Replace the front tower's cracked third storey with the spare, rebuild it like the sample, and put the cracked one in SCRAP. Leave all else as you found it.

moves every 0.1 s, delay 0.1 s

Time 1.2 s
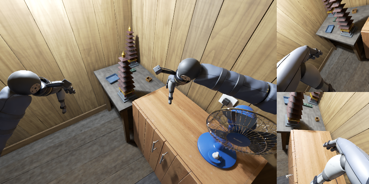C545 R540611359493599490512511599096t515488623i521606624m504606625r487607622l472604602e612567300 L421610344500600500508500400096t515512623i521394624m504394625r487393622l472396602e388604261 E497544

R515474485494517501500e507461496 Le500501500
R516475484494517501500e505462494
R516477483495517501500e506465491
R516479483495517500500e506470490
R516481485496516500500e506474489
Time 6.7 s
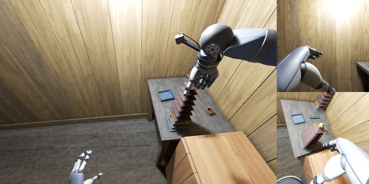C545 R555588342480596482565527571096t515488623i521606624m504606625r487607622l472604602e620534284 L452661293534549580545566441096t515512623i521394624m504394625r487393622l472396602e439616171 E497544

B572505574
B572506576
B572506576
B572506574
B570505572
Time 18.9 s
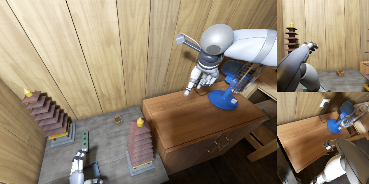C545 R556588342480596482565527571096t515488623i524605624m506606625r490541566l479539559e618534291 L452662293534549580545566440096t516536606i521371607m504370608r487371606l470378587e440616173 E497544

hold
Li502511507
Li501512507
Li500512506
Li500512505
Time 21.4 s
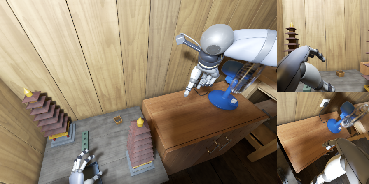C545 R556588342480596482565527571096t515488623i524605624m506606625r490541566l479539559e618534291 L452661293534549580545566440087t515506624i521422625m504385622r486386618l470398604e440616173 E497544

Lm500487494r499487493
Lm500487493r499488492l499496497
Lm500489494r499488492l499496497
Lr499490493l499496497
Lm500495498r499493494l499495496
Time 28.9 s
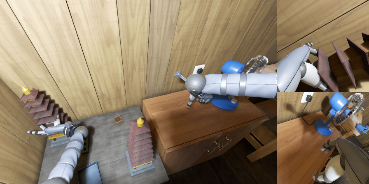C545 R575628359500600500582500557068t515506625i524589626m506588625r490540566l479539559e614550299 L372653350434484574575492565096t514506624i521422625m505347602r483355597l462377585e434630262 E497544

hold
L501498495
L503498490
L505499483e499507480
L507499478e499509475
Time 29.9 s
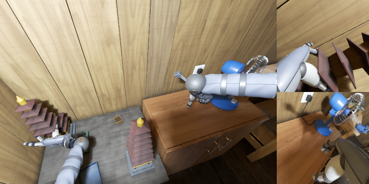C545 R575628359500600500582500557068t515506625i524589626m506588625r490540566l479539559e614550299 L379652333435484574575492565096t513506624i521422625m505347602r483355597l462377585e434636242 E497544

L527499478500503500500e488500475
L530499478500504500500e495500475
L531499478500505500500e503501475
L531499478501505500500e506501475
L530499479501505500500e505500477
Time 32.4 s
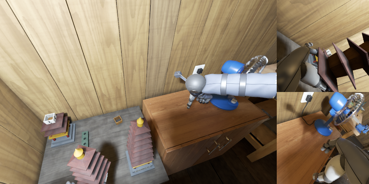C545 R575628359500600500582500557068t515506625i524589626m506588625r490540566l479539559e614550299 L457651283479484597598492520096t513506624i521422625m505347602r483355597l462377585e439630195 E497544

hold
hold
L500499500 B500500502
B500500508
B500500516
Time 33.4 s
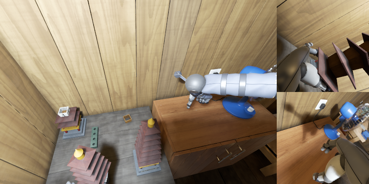C545 R575628359500600500582500557068t515506625i524589626m506588625r490540566l479539559e615550297 L457651283480484597598493519096t513506624i521422625m505347602r483355597l462377585e439630196 E497544

B500500561
R499500501 B500500566
B500500570
B500500574
L499499499 B500500578
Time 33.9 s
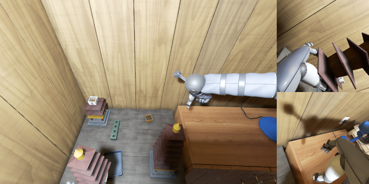C545 R575629359500600500582500557068t515506625i524589626m506588625r490540566l479539559e616550296 L457651283480484597598493519096t513506624i521422625m505347602r483355597l462377585e438630196 E497544

B500500580
B500500581
B500500582
L500500500 B500500582
B500500580
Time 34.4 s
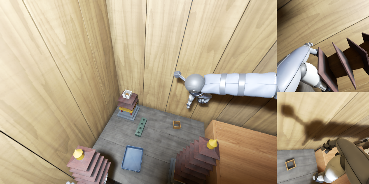C545 R575629359500600500582500557068t515506625i524589626m506588625r490540566l479539559e616550296 L457651283480484597598493519096t513506624i521422625m505347602r483355597l462377585e438630196 E497544

B500500578
B500500575
R500499499 B500500571
B500500566
B500500561
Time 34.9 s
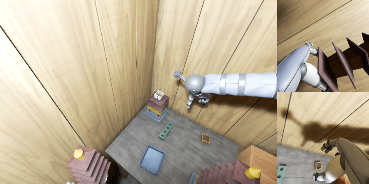C545 R575628359500600500582500557068t515506625i524589626m506588625r490540566l479539559e616550296 L457652283480484597598493519096t513506624i521422625m505347602r483355597l462377585e438630196 E497544

B500500555
B500500548
B500500541
R501500499 L501499500 B500500533
B500500525
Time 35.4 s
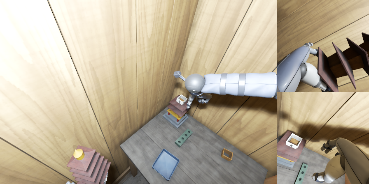C545 R575628359500600500582500557068t515506625i524589626m506588625r490540566l479539559e615550298 L457652283480484597598492519096t513506624i521422625m505347602r483355597l462377585e439630195 E497544

B500500516
R502500499 B500500508
hold
hold
hold
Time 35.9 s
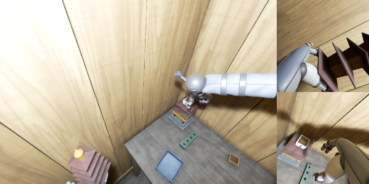C545 R575628359500600500582500557068t515506625i524589626m506588625r490540566l479539559e614550299 L457651283480484597598493519096t513506624i521422625m505347602r483355597l462377585e439630194 E497544

E490504
E466512
E432524
E402535
E385542
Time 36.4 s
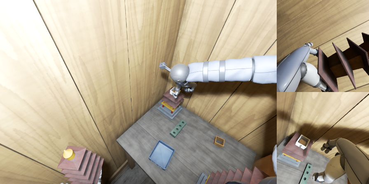C548 R551627370500600500571500570068t515506625i524589626m506588625r490540566l479539559e600548318 L448650275463484592593493536096t513506624i521422625m505347602r483355597l462377585e446629184 E487548

E385541
E404535
E437523
hold
hold
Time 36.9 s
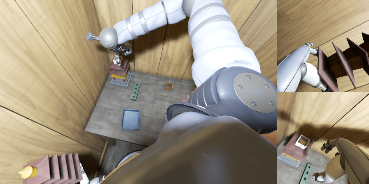C559 R476623378500600500528500596068t515506625i524589626m506588625r490540566l479539559e544545356 L433646244423484562563493577096t513506624i521422625m505347602r483355597l462377585e475625164 E457559

hold
hold
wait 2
R499505504500499501500
R498511509501498503500
R497513513501498504500
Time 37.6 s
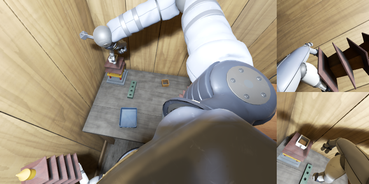C560 R472624378499600500525500597068t515506625i524589626m506588625r490540566l479539559e541545357 L432646242421484560561493579096t513506624i521422625m505347602r483355597l462377585e477625164 E456559

R495512517501498504500
R491513524501498504500
R486515531501498505500
R483513535502498506500
R482511534502497505500
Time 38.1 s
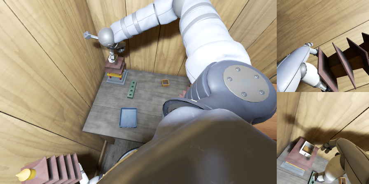C560 R467632389491600501521501598068t515506625i524589626m506588625r490540566l479539559e539549358 L432646242421484560561493579096t513506624i521422625m505347602r483355597l462377585e477625164 E456559

R485507527501498504500
R489503518501499503500
R495501509
hold
hold
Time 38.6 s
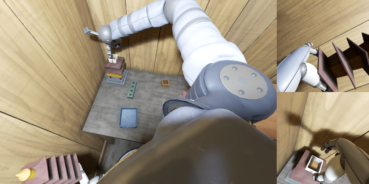C560 R460635402485599502518500598068t515506625i524589626m506588625r490540566l479539559e534553357 L432646242421484560561493579096t513506624i521422625m505347602r483355597l462377585e477625164 E456559

hold
R500510500
R499521499
R499526499
R500525499
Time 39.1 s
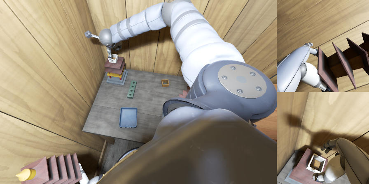C560 R460641402485599503518500598068t515506625i524589626m506588625r490540566l479539559e532556357 L432646242421484560561493579096t513506624i521422625m505347602r483355597l462377585e477625164 E456559

R500522499
R500517500
R500509500
hold
hold
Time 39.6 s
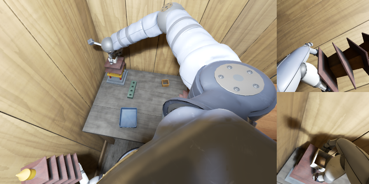C560 R460650402485599503518500598068t515506625i524589626m506588625r490540566l479539559e529561356 L432646242421484560561493579096t513506624i521422625m505347602r483355597l462377585e477625164 E456559

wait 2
Rt500503500i500496500m500495500
hold
Rt500503500i500496500m500495500
Rt500503500i500495500m500495500
Rt500503500m500495500
Ri500495500m500495500
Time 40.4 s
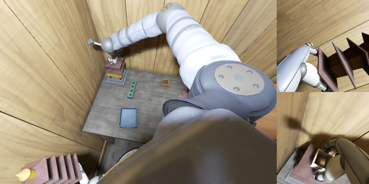C560 R460650402485599503518500598058t515509625i524583626m506582625r490540566l479539559e529561356 L432646242421484560561493579096t513506624i521422625m505347602r483355597l462377585e477625164 E456559

Rt500503500i500495500m500495500
Rt500503500i500495500m500495500
Rt500504500i500495500m500495500
Rt500504500i500495500m501500500
Rt500504500i500494500
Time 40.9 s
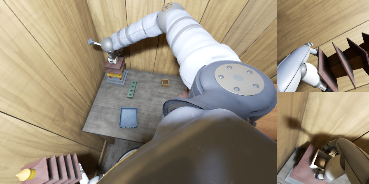C560 R460650402485599503518500598047t515514625i524576626m506575626r490540566l479539559e529561356 L432646242421484560561493579096t513506624i521422625m505347602r483355597l462377585e477625164 E456559

Rt500501500i500499500m500499500
Rt500505499i499497499m500496499r500500499
Rt501511499i499495499m500493499r500500497l500500497
Rt501514498i499493499m500493498l501500497
Rt501513498r500500497
Rt501514498i500492499m499492498r500500497l501501498
Rl500500498
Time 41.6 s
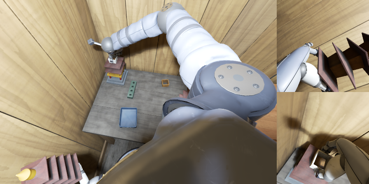C560 R460650402485599503518500598043t515516624i523574626m507574625r491540563l479539557e529561356 L432646242421484560561493579096t513506624i521422625m505347602r483355597l462377585e477625164 E456559

R500496499r499500497l500500498
R500490499r499500497l500500498
R501483498e504488502
R501480496r500501497l500501498
R501485486500501500500
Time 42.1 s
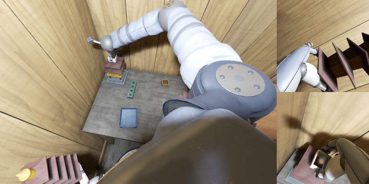C560 R460646401485599503518500598043t515516625i524574626m506574625r490540559l479540554e531558356 L432646242421484560561493579096t513506624i521422625m505347602r483355597l462377585e477625164 E456559

R502498472500502500500
R503509460500503500500r500501498l500501499
R504515452500504500500
R504516448500504500500
R505517448500504500500t500514498r500502499l500501499
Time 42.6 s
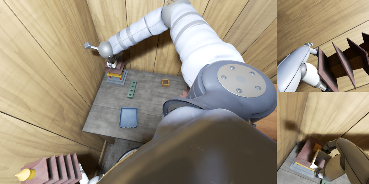C560 R461646385485599504522500597043t515516625i524573626m506573625r490542556l478541552e533557357 L432646242421484560561493579096t513506624i521422625m505347602r483355597l462377585e477625164 E456559

R506518449499505500500
R507518450499505500500
R508519450500505499500
R510521450500505499500e482518494
R511522451499506500500
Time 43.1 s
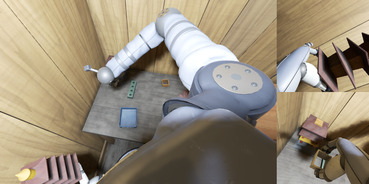C560 R465655357485599505531499595043t515516625i524573626m506573625r490543556l478542551e527566355 L432646242421484560561493579096t513506624i521422625m505347602r483355597l462377585e477625164 E456559

R513523452499506500500
R515524454500506500500
R518526457500507500500
R519526462500507500500
R518523471500506500500
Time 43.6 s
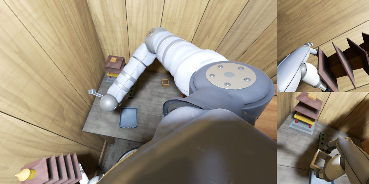C560 R473668331486599507542500591043t515516624i524573626m506573625r490543556l478542551e519580349 L432646242421484560561493579096t513506624i521422625m505347602r483355597l462377585e477625164 E456559

R517520478499505500500
R518519482499505499500
R518519486500505499500
R517518489500505500500
R513513492
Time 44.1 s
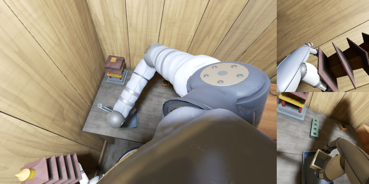C560 R483680319487599508552500586043t515516624i524573626m506573625r490543556l478542551e519591344 L432646242421484560561493579096t513506624i521422625m505347602r483355597l462377585e477625164 E456559

R507506496500502500500
R501501500500501500500
Rt501514498i498492498m501494498
hold
hold
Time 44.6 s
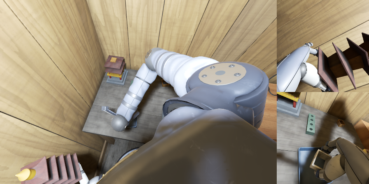C560 R487684317487599508555500584043t515516624i524573626m506573625r490543556l478542551e520594342 L432646242421484560561493579096t513506624i521422625m505347602r483355597l462377585e477625164 E456559

R499509500
R497518499
R497521499
R498520500
R500516500
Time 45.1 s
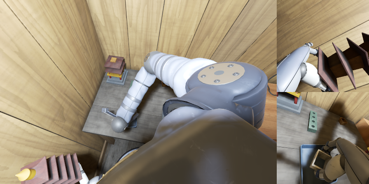C560 R486690317487599508555500584043t515516624i523573625m507573625r490543556l478542551e519597340 L432646242421484560561493579096t513506624i521422625m505347602r483355597l462377585e477625164 E456559

R501511499
R501506500
hold
hold
hold
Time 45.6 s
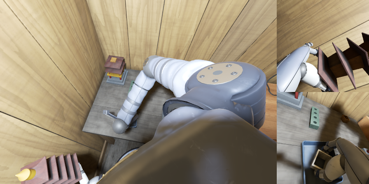C560 R486695317487599508554500584043t515516624i523573625m507573625r490543556l478542551e518600337 L432646242421484560561493579096t513506624i521422625m505347602r483355597l462377585e477625164 E456559

Rt501507499i500496499m500497499
Rt500501500i500499500m500499500
Rt500499500i500502500m500502500
Rt500498500i500503500m500503500
Rt500497500i500504500m500504500
Rt500493500i500508500m500508500r500499502l500499501
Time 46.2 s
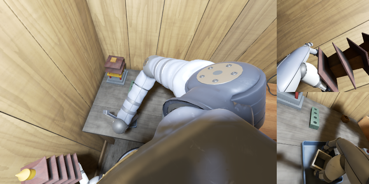C560 R486695317487599508554500584047t515513625i523576625m507576625r490543556l478542551e518600338 L432646242421484560561493579096t513506624i521422625m505347602r483355597l462377585e477625164 E456559

Rt500496500r500496504l501497503
Rt500498500r500499505l501497504
Rt500501500i500502500m499502500r500499503l500499504
Rr500500506l500500503
R500494499
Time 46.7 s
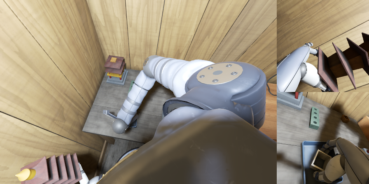C560 R486695317487599508554500584059t515509625i523583625m506583625r490541560l478540555e518600338 L432646242421484560561493579096t513506624i521422625m505347602r483355597l462377585e477625164 E456559

R500482499r500499505l501500502
R503474502
R507471506500502500500l500500502
R516475514500506500500l500500502
R528483524500511500500
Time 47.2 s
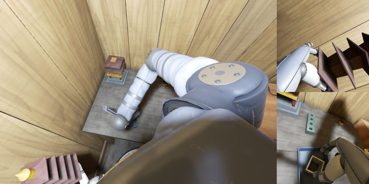C560 R488684319487599508556500583059t515510625i523583625m506583625r490540566l478540558e521595342 L432646242421484560561492579096t513506624i521422625m505347602r483355597l462377585e477625164 E456559

R537489532500514500500
R540492535500514500500
R541494536500515500500
R540495536500515500500l500499501
R538496536500515500500
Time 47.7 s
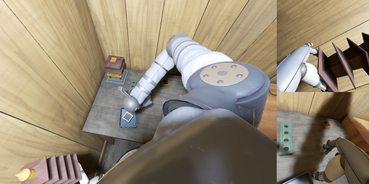C560 R508678337490599511576500565059t515510625i523583625m506583625r490540566l478540559e541584350 L432646242421484560561493579096t513506624i521422625m505347602r483355597l462377585e477625164 E456559

R537497536501515500500
R532498532501513500500
R523499524500509500500e517488500
R520500522500508500500e513489500
R525501527500511500500
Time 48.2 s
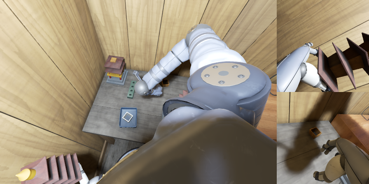C560 R525678354492599514589501546059t515510625i523583625m506583625r490540566l478539560e558576351 L432646242421484560561493579096t513506624i521422625m505347602r483355597l462377585e477625164 E456559

R531503533500513500500
R534504537500514500500
R535505539500515500500
R535506540500516500500
R530505536500514500500
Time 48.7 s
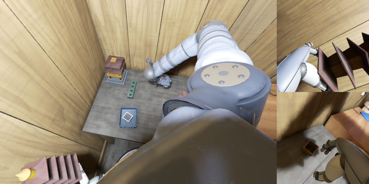C560 R542680374496599515598501521059t515510625i523583625m506583625r490540566l478539560e566571350 L432646242421484560561493579096t513506624i521422625m505347602r483355597l462377585e477625164 E456559

R522504527500510500500
R513503516500506500500
R505501507
hold
hold
